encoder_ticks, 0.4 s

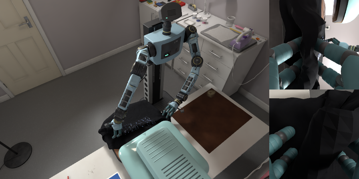R joints -66 145 -39 73 14 25 -51, 350 -703 841, -5 -37 -93, -100 9 1, 52, tips 18 -34 131, 19 34 131, -19 35 131, -19 -34 131. L joints 61 -16 -119 46 -113 -23 13, 447 -303 836, 22 -96 -19, 4 -19 98, 0, tips 18 0 128, 19 -16 129, -19 -18 130, -19 0 128. Torso joints 695. Camera 995 -825 1991, -59 31 -74, 53 85 -7
1294,3696,1605,2873,2207,2337,1472,52,18,-34,131,19,34,131,-19,35,131,-19,-34,131,2748,1869,689,2569,760,1786,2201,0,18,0,128,19,-16,129,-19,-18,130,-19,0,128,695

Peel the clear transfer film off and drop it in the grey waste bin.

1295,3680,1628,2865,2156,2320,1518,61,18,-39,131,19,39,131,-19,41,131,-19,-41,131,2748,1866,687,2564,759,1785,2205,0,18,-15,118,19,12,114,-19,12,114,-19,-25,110,695
